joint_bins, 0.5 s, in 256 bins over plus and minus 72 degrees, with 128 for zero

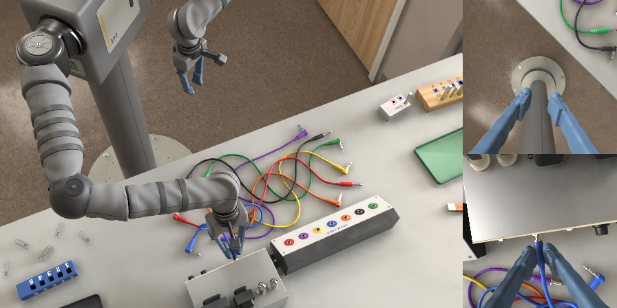R joints 84 53 -101 92 -137 87 -119, 601 -386 75, 21 -20 -96, -67 -74 1, 11. L joints 104 14 -98 125 -110 94 -109, 315 -16 209, 0 0 -100, -17 -98 0, 26. Camera 767 -806 1411, -19 45 -87, 92 40 1

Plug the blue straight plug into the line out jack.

128 128 128 127 128 128 127 1 128 128 128 128 128 128 128 53
